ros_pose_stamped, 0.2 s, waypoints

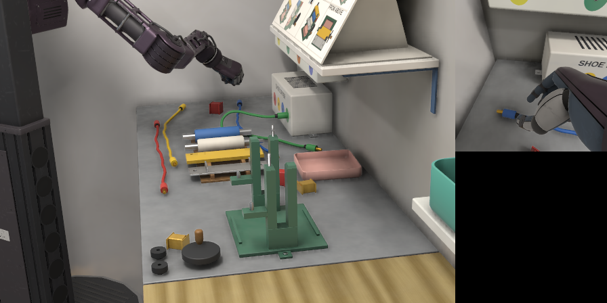R 508 -353 914, 50 29 -82, 40 -91 -8, 14, tips 13 21 104, 12 58 105, 6 37 63, -8 33 56, -18 33 50. Base. Camera -1305 -1494 1447, 79 51 -34, 53 -85 -5
pose: {position: {x: 0.5083, y: -0.3533, z: 0.9140}, orientation: {x: -0.935, y: -0.184, z: -0.286, w: 0.097}}
gripper: {position: 0.0137}
thumb: {thumb_x: 0.0130, thumb_y: 0.0210, thumb_z: 0.1041}
index: {index_x: 0.0125, index_y: 0.0580, index_z: 0.1054}
middle: {middle_x: 0.0056, middle_y: 0.0366, middle_z: 0.0625}
ring: {ring_x: -0.0083, ring_y: 0.0333, ring_z: 0.0558}
little: {little_x: -0.0176, little_y: 0.0326, little_z: 0.0501}
base: {forward: 0.0000, left: 0.0000, turn_left: 0.000}

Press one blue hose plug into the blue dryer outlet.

pose: {position: {x: 0.5254, y: -0.3377, z: 0.8956}, orientation: {x: -0.928, y: -0.243, z: -0.271, w: 0.085}}
gripper: {position: 0.0139}
thumb: {thumb_x: 0.0131, thumb_y: 0.0208, thumb_z: 0.1042}
index: {index_x: 0.0124, index_y: 0.0584, index_z: 0.1046}
middle: {middle_x: 0.0056, middle_y: 0.0366, middle_z: 0.0627}
ring: {ring_x: -0.0083, ring_y: 0.0333, ring_z: 0.0556}
little: {little_x: -0.0178, little_y: 0.0330, little_z: 0.0497}
base: {forward: 0.0001, left: -0.0001, turn_left: 0.000}
